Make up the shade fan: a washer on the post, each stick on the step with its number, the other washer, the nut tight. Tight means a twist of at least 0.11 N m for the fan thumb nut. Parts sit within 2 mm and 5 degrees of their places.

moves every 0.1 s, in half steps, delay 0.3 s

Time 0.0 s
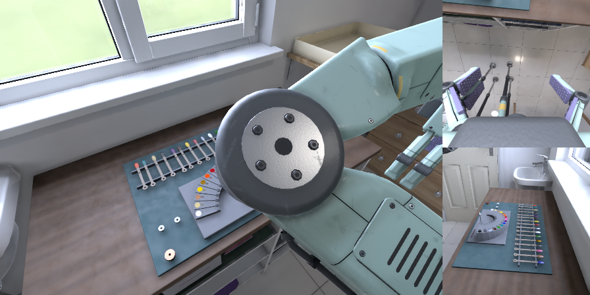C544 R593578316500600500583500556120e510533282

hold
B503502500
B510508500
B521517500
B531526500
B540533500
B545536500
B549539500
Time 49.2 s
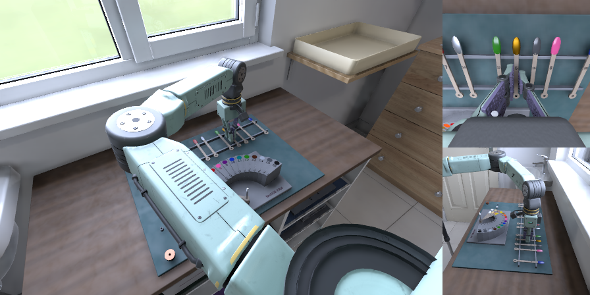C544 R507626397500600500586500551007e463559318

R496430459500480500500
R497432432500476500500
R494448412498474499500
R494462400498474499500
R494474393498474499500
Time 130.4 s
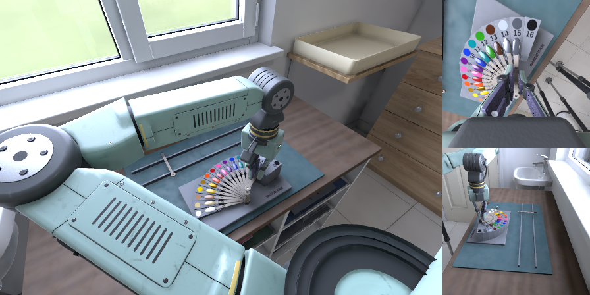C544 R522610338500600500582500443007e446546289

R500506500
R500514500
R500516500
R500512500
R500506500
hold
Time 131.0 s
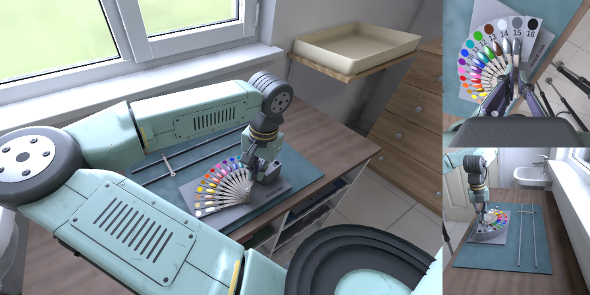C544 R522612338500600500582500443007e446547290

hold
R500500500500500500510
R500500500500500500507
hold
hold
R500498500
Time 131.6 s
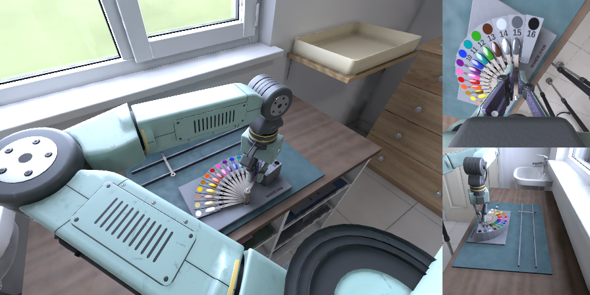C544 R522613338500600500582500443008e446548290

R500488500
R494476503500496500500
R471470511500484500500
R445470520500472500500
R422476529500466500500
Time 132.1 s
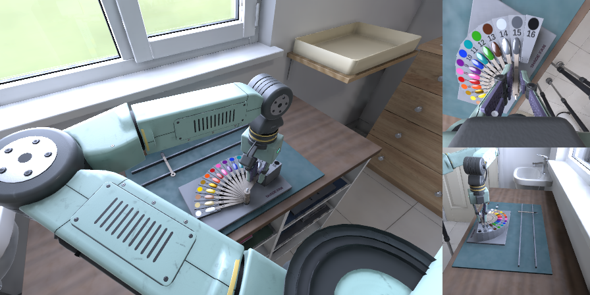C544 R522612338500600500582500443015e446547290

R407486535500462500500e485488448
R403496535500460500500e489492455
R403500535500458500500e492500466
R402502536500458500500
R402504536499460502500
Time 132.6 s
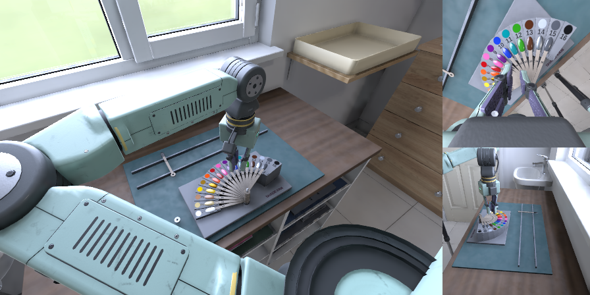C544 R507606344500600500593500464015e443545280

R403506537501460503500
R402510536501458503500
R402516536502458501500
R404520536502460501500
R410530534502460501500
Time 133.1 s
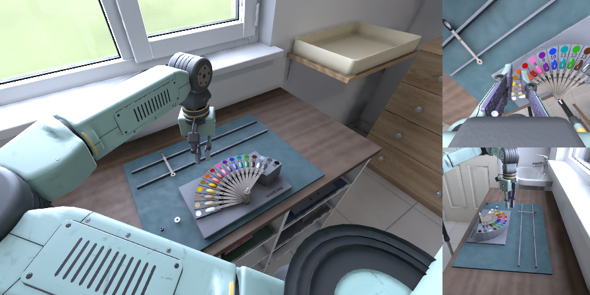C544 R482606354500600500600500500015e441546273

R415540533499460502500
R435552526499464502500
R455556518501470503500
R480546507502482501500
R494530503502492501500
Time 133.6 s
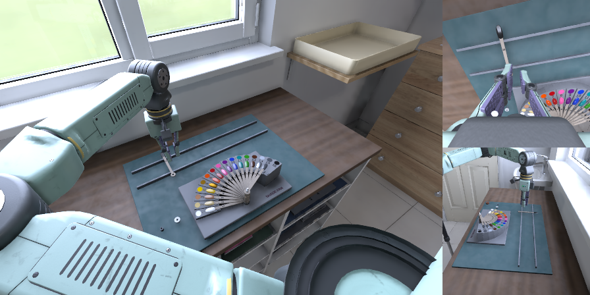C544 R457613362501600499593499537015e440550274

R500512500
R502504501
hold
hold
hold
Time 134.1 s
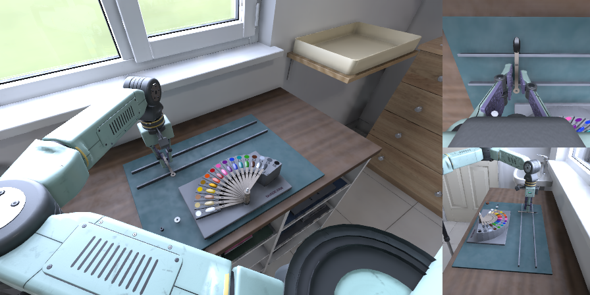C544 R451622365500600500586500550015e440555276

R500508500
R500516500
R500520500
R500516500
hold
R500502500
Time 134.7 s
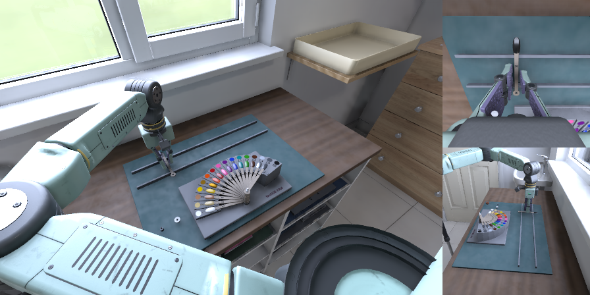C544 R451624365500600500586500550015e440555276

R500500500500500500486
hold
hold
hold
hold
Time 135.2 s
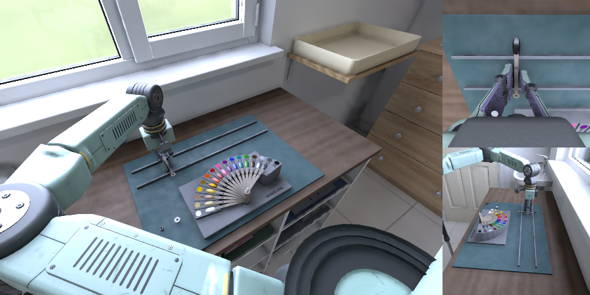C544 R451626365500600500587500550014e439556276

hold
R500498500
R500488500500502500500
R503472499500506500500
R515452494500518500500
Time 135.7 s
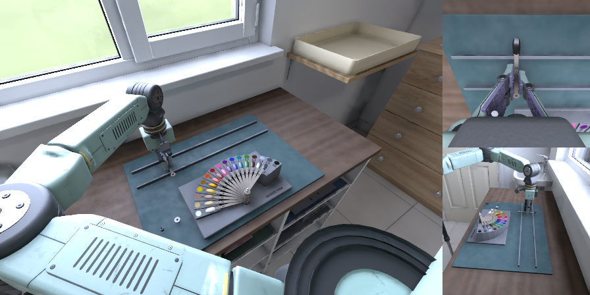C544 R451626365500600500587500550007e439556276

R529436489500530500500
R550436480500538500500
R565446474500540500500
R577460470500540500500
R582470468498540499500
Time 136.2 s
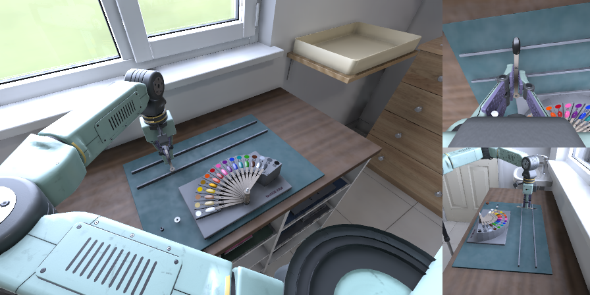C544 R455615363500600500593500536007e440552274

R587480468498540499500
R584484469498540499500
R589488468498542499500
R589490465498542499500
R588494467498542499500
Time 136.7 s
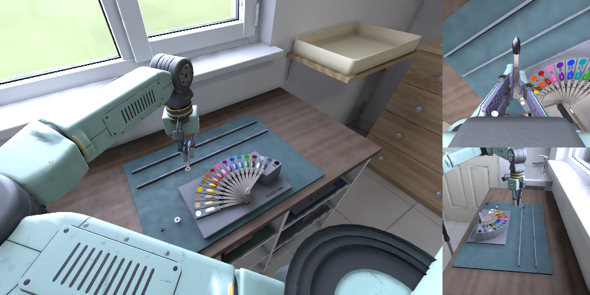C544 R476607356499600501600501501007e440547272

R588496467499542497500
R587500468499540497500
R588500467498540499500
R589500465500540500500
R585502467500540500500e516490541
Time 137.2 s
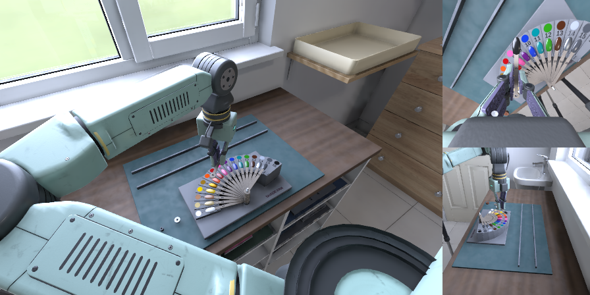C544 R498605347500600500593500464007e442546276

R578506471499536497500
R567506475498530499500
R543510485499520497500
R520514493501510498500
R504514497
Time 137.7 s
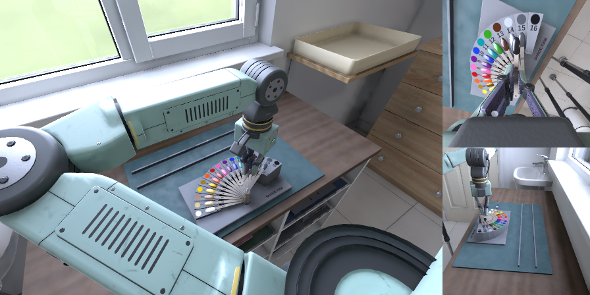C544 R520605338500600500576500435007e445544286

R500510500
hold
hold
hold
hold
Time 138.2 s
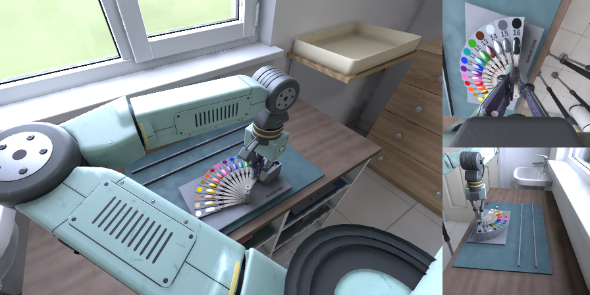C544 R524608337500600500571500430007e446546290

hold
R500506500
R500510500
R500514500
R500512500
R501512498
R501510498
R500506500
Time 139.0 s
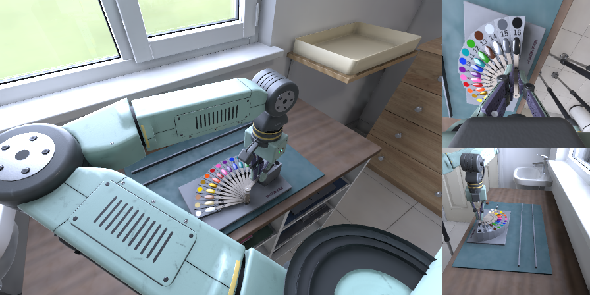C544 R524610337500600500571500430007e446547290

hold
hold
R500500500
R500500500500500500510
R500500500500500500507
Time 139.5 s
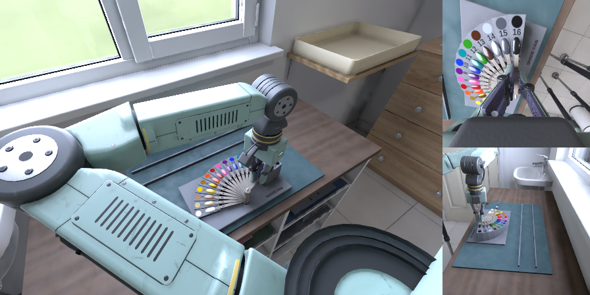C544 R524612337500600500571500430007e446547290

hold
hold
R500498500
R500488500
R495478497500496500500
R475470491500484500500
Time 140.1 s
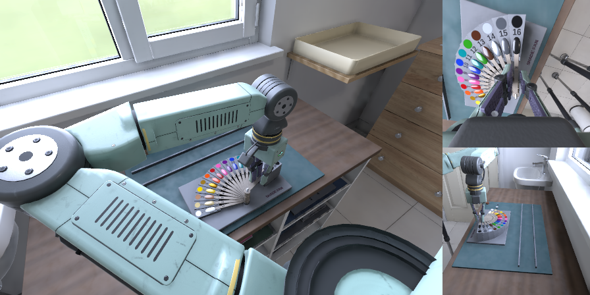C544 R524612337500600500571500430015e446547290

R454468483500472500500
R434476474500464500500
R424488471497460501500
R420496471497460501500
R418500470500460500500
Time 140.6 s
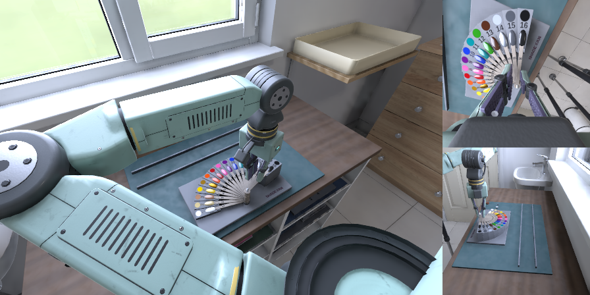C544 R519606335500600501578500438015e444545284

R419502468500460500500
R419504468500460500500
R418508470499460502500e499504412
R421512469499460502500e504500415
R421518469499460502500
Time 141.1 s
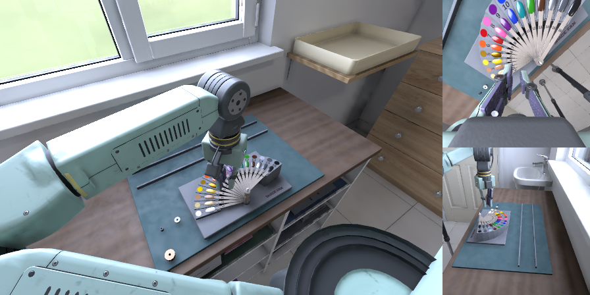C544 R499605327501600500595500469015e439546259

R422524472499460502510
R428534473500460500500
R433544476500460500500
R452552482500464500500
R468556487499468502500
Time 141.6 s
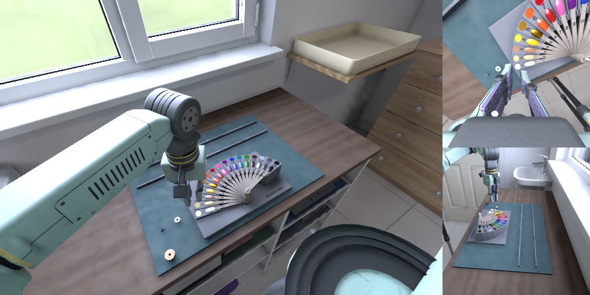C544 R478609320500600500600500505015e440548238

R487544495499480502500
R497528498499490502500
R500512500
R500504500
hold
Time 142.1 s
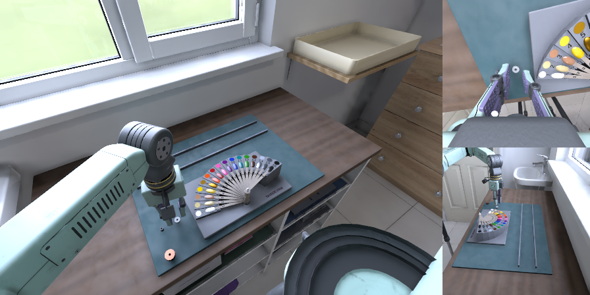C544 R467621315500600500594500534025e441554229

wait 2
R500508500
R500518500
R500522500
R500516500
R500510500
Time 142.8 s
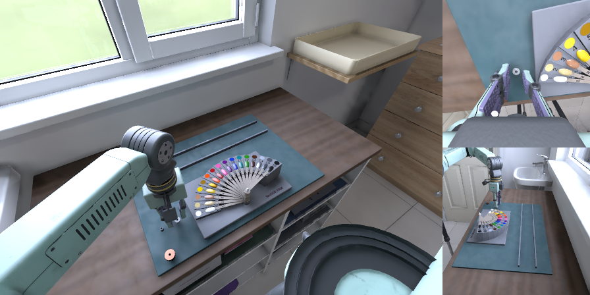C544 R467623315500600500594500535025e440555230

hold
hold
R500498500500500500476
hold
R500500500
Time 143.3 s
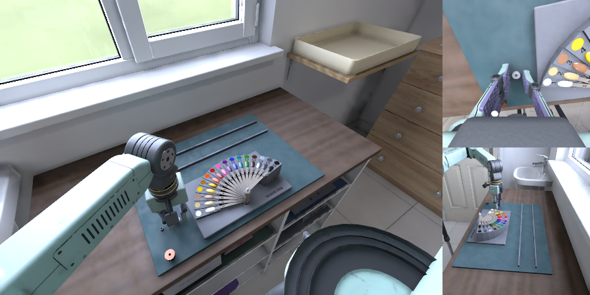C544 R467627315500600500594500535025e440556230

hold
hold
hold
R500498500
R500488500
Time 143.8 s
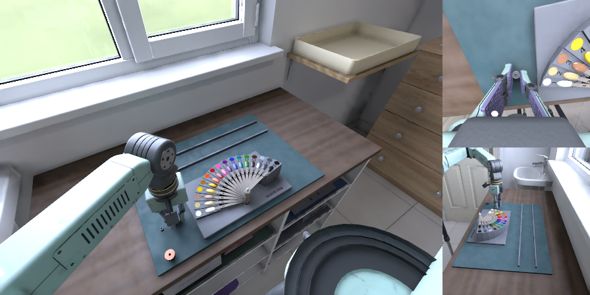C544 R467627315500600500594500535014e440556230

R502474501
R508452502500496500500
R520432505500492500500
R544428511500488500500
R568432518500486500500
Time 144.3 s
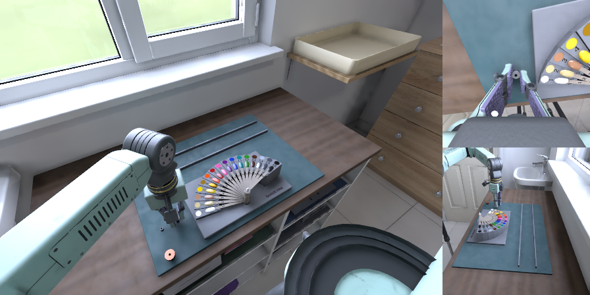C544 R467624316500600500594500535014e440555230

R586450523500486500500
R598464525501486498500
R603480526499488497500
R604488527499488497500
R602496527501488498500e505482601
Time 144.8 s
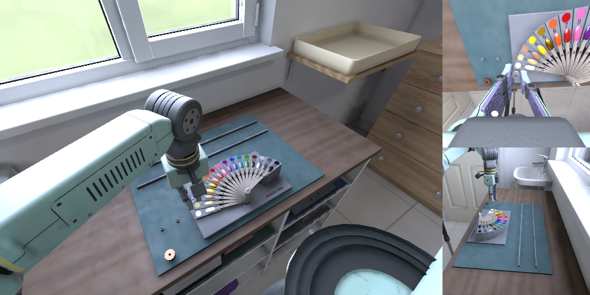C544 R482607319499600500589501545014e441544238

R598500525501486498500e506500607
R582504521501488498500e508504592
R562508516501492498500e514498572
R534512510501496498500e509496537
R516514504
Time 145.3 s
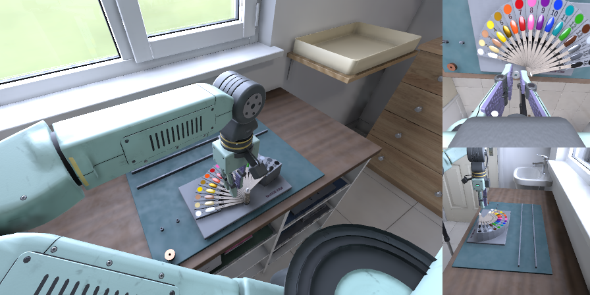C544 R509605326499600500583501555014e442538263

R504514500
R500510500
hold
hold
hold
